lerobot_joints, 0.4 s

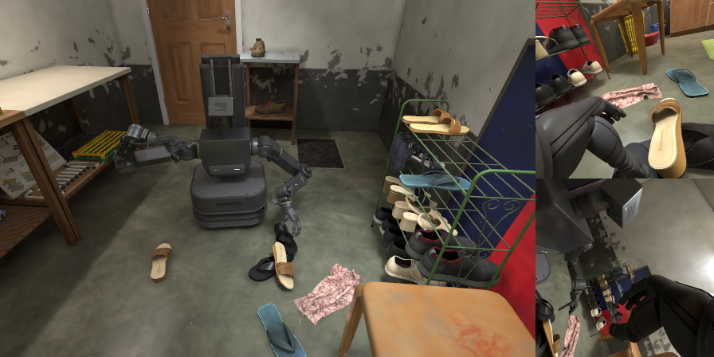R joints 81 71 -35 114 147 -69 -54, 358 -177 593, 31 58 -75, -29 81 51, 31, tips 13 17 105, 18 61 105, 3 61 105, -10 61 102, -23 63 92. L joints -15 50 -5 135 12 -75 90, 426 299 165, 31 -28 -91, -71 -70 -3, 79, tips 13 7 104, 17 -83 106, 3 -86 105, -11 -86 102, -23 -82 89. Torso joints 13. Base. Camera 1512 79 1166, -84 9 -53, 10 99 1
{"right_j1.pos": 81.3, "right_j2.pos": 71.3, "right_j3.pos": -35.5, "right_j4.pos": 114.2, "right_j5.pos": 147.5, "right_j6.pos": -68.7, "right_j7.pos": -54.2, "right_grip.pos": 38, "right_thumb_x.pos": 12.9, "right_thumb_y.pos": 17.4, "right_thumb_z.pos": 104.9, "right_index_x.pos": 17.7, "right_index_y.pos": 60.9, "right_index_z.pos": 105.3, "right_middle_x.pos": 3.4, "right_middle_y.pos": 61.1, "right_middle_z.pos": 104.7, "right_ring_x.pos": -10.2, "right_ring_y.pos": 61.2, "right_ring_z.pos": 102.4, "right_little_x.pos": -23.2, "right_little_y.pos": 63.0, "right_little_z.pos": 92.1, "left_j1.pos": -14.6, "left_j2.pos": 49.6, "left_j3.pos": -4.6, "left_j4.pos": 135.0, "left_j5.pos": 11.6, "left_j6.pos": -74.6, "left_j7.pos": 89.6, "left_grip.pos": 97, "left_thumb_x.pos": 12.8, "left_thumb_y.pos": 6.8, "left_thumb_z.pos": 104.1, "left_index_x.pos": 17.5, "left_index_y.pos": -82.8, "left_index_z.pos": 106.2, "left_middle_x.pos": 3.3, "left_middle_y.pos": -85.8, "left_middle_z.pos": 104.8, "left_ring_x.pos": -10.5, "left_ring_y.pos": -86.1, "left_ring_z.pos": 102.1, "left_little_x.pos": -22.9, "left_little_y.pos": -82.1, "left_little_z.pos": 88.8, "t1.pos": 12.8, "forward.pos": 0.0, "left.pos": 0.0, "turn_left.pos": 0.0}

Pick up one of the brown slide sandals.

{"right_j1.pos": 81.3, "right_j2.pos": 71.2, "right_j3.pos": -35.5, "right_j4.pos": 114.2, "right_j5.pos": 147.4, "right_j6.pos": -68.7, "right_j7.pos": -54.1, "right_grip.pos": 39, "right_thumb_x.pos": 12.7, "right_thumb_y.pos": 17.4, "right_thumb_z.pos": 105.0, "right_index_x.pos": 17.7, "right_index_y.pos": 61.0, "right_index_z.pos": 105.5, "right_middle_x.pos": 3.5, "right_middle_y.pos": 60.4, "right_middle_z.pos": 104.9, "right_ring_x.pos": -10.2, "right_ring_y.pos": 61.1, "right_ring_z.pos": 102.5, "right_little_x.pos": -23.2, "right_little_y.pos": 63.2, "right_little_z.pos": 92.1, "left_j1.pos": -14.7, "left_j2.pos": 49.6, "left_j3.pos": -4.5, "left_j4.pos": 135.0, "left_j5.pos": 11.6, "left_j6.pos": -74.5, "left_j7.pos": 89.6, "left_grip.pos": 98, "left_thumb_x.pos": 12.7, "left_thumb_y.pos": 6.4, "left_thumb_z.pos": 104.1, "left_index_x.pos": 17.7, "left_index_y.pos": -86.5, "left_index_z.pos": 105.4, "left_middle_x.pos": 3.3, "left_middle_y.pos": -86.5, "left_middle_z.pos": 105.3, "left_ring_x.pos": -10.6, "left_ring_y.pos": -86.1, "left_ring_z.pos": 102.1, "left_little_x.pos": -23.6, "left_little_y.pos": -84.7, "left_little_z.pos": 87.0, "t1.pos": 12.8, "forward.pos": 20.6, "left.pos": -42.1, "turn_left.pos": -2.6}
